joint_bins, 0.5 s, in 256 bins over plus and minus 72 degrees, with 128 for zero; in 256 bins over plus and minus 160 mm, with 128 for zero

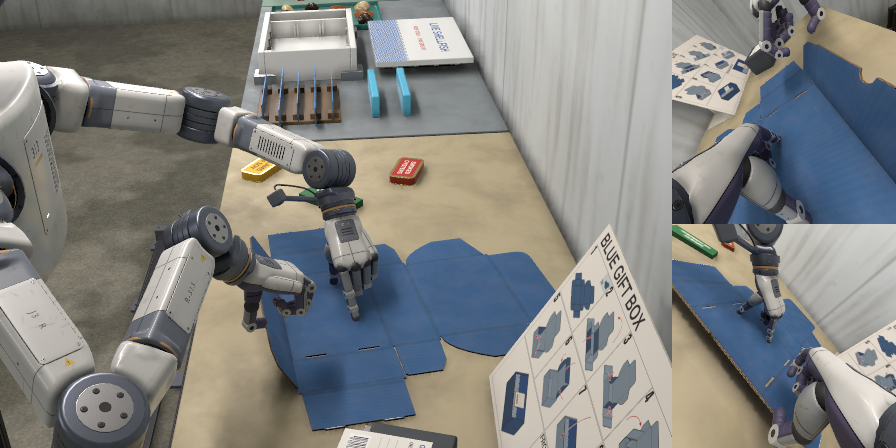R joints 48 52 -61 134 37 -77 52, 453 -133 84, 6 2 -100, 93 35 6, 29, tips 15 16 107, 16 78 108, 6 44 74, -10 40 66, -21 39 59. L joints 67 28 -80 81 91 -54 -36, 571 26 12, 1 0 -100, -17 99 0, 74, tips 17 14 123, 16 -107 123, 6 -44 74, -10 -40 66, -21 -39 60. Torso joints 651. Base. Camera 419 -1236 843, 10 87 -48, 99 -13 -4

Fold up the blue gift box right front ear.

124 140 129 125 138 145 111 77 129 128 129 128 128 128 128 128 128 128 128 128 128 128 128 128 128 128 128 128 128 128 157 127 128 128 127 128 128 128 128 128 128 128 128 128 128 128 128 128 128 128
